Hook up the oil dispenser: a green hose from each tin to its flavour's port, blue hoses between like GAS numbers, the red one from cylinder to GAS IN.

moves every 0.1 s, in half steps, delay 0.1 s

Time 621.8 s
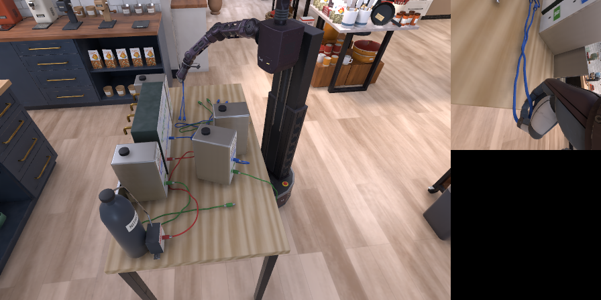C545 R420733654476590537453522415000t514530590i517539590m506537556r492535550l482533546e490645652

R502514510
R501506504502500502500t501503499l500501500
Rt501504499i501496498m500500499r500501499l500501499
Ri501496497m500500498r500501498
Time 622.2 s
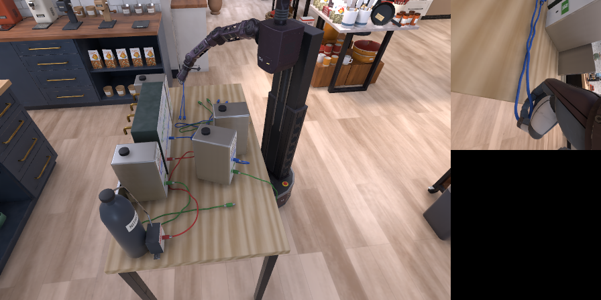C545 R420737657475589539453524415000t515530590i517539590m506537556r492535550l482534546e490650650

Rt500505498i501495496l500501498
Rm500501498r500500498
Rr499501498
Rt501505498m500501498l500500499
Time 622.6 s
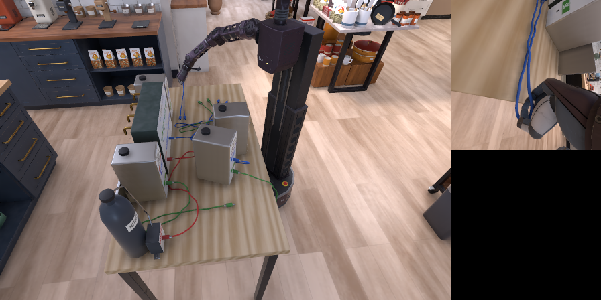C545 R420737657474588539453524415000t514530590i517539591m506537555r492536549l482535544e490650649

R502496498
hold
hold
R501498496
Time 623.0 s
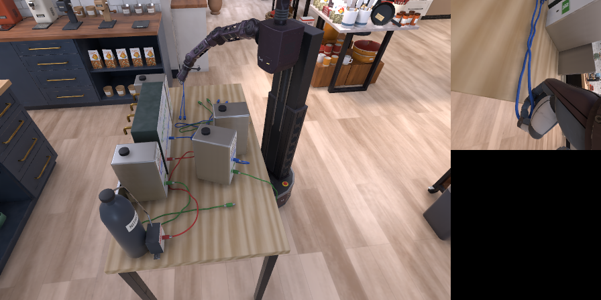C545 R419737657474588539453524415000t514530590i517539590m506538553r491536547l482535543e490650650

hold
hold
hold
Rt500502500i500498499m500500501
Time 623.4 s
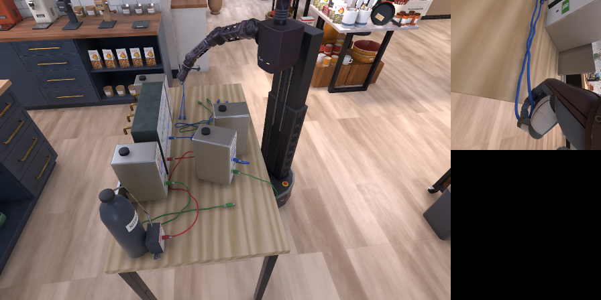C545 R419737656474588539453524415000t514530590i517539590m506538553r491536547l482535543e490650650

Rt500491506i498513506m500499504r500500501l501499502
Rt498477509i496531509m500497507r500499504l500499504
Rt498473508i496536508m499499508r500498505l500499504
Rt499479504l500499503
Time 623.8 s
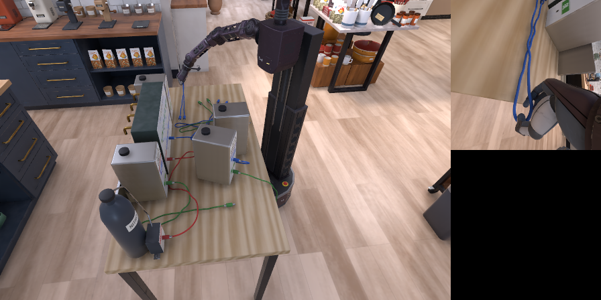C545 R419737656474588539453524415016t514518597i514557598m506536558r491536550l482534545e490650650

Rm500501504
R502490498r500500502l500500501
R502476498l501500501
R502458498l501500501
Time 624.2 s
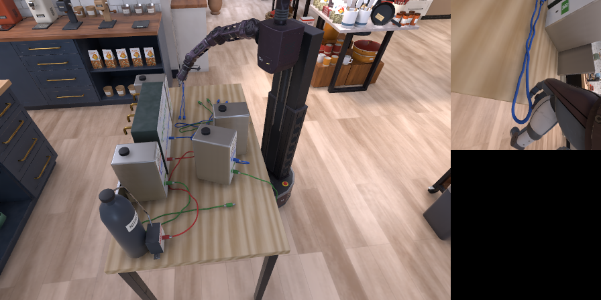C545 R419736656474588539453524415041t513503599i512576600m506537563r491534553l481533548e490649650

R505442493r500500502l501500501
R510434488l500500501
R515432481l500500501
R519436474r500499501l500500501
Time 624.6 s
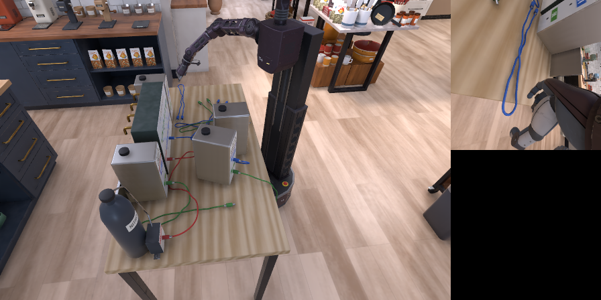C545 R420725655474588539453524415042t513502599i512576600m506537563r491534555l482533549e492639655

R523438469
R526440465498500498500
R526440465
R524448467
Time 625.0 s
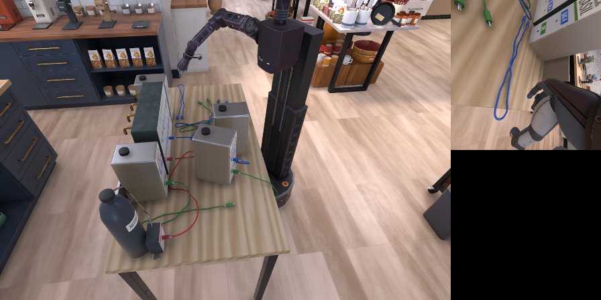C545 R425712649474588539453524415042t513502599i512576600m506537563r491534556l482533550e496627661

R519460472
R513474481
hold
hold
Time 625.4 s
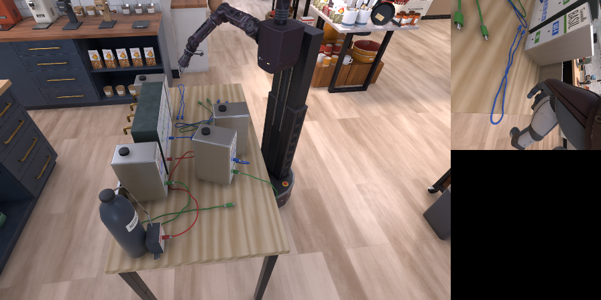C545 R428705645475589539453524415042t513502599i512576600m506537563r491534556l482533550e499620663

hold
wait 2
R503500495
hold
hold
